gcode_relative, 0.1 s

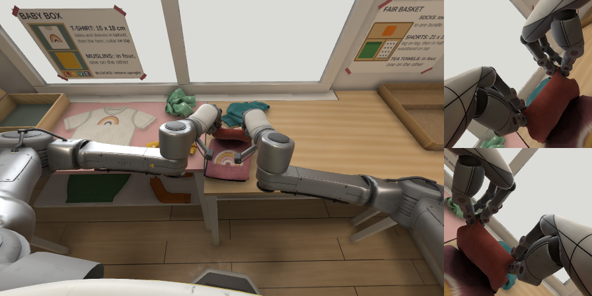R 607 -5 993, 50 7 -86, 81 33 49, 0, tips 17 39 134, 26 55 136, 7 56 138, -11 52 132. L 607 106 995, 50 -6 -86, -80 35 -49, 0, tips 17 -39 134, 26 -54 136, 8 -56 138, -11 -51 132. Base. Head 9 52. Camera 130 12 1484, 61 9 -79, 15 -99 0

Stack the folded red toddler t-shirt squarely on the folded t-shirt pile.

T1 G91 G1 X-7.4 Y-0.5 Z-5.1 A0.1 B-0.4 C0.4 S0.0
T2 G91 G1 X-6.8 Y0.1 Z-5.8 A0.0 B0.0 C0.0 S0.0
